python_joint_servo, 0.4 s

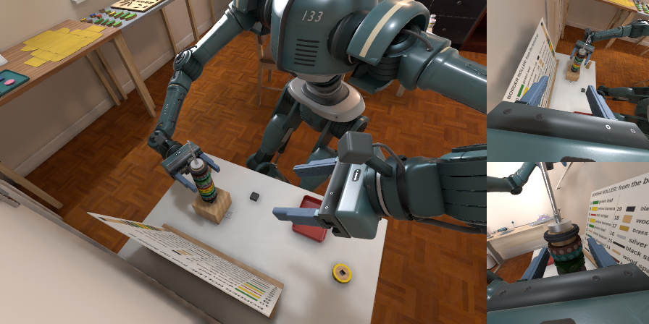R joints 58 19 -80 61 -17 60 72, 487 73 203, -20 98 -1, 98 20 0, 74. L joints 65 89 -49 104 133 -70 130, 429 333 408, 35 -71 -61, -90 -43 -1, 74. Torso joints 375. Base. Camera 580 454 728, -31 -53 -79, -80 59 -8
right.servo_j([1.010, 0.337, -1.399, 1.067, -0.303, 1.039, 1.259])
right.gripper.move(0.074)
left.servo_j([1.136, 1.556, -0.854, 1.822, 2.314, -1.223, 2.264])
left.gripper.move(0.074)
torso.move(0.375)
base.move(0.000, 0.000, 0.000)

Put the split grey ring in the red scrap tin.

right.servo_j([1.010, 0.331, -1.400, 1.073, -0.305, 1.028, 1.262])
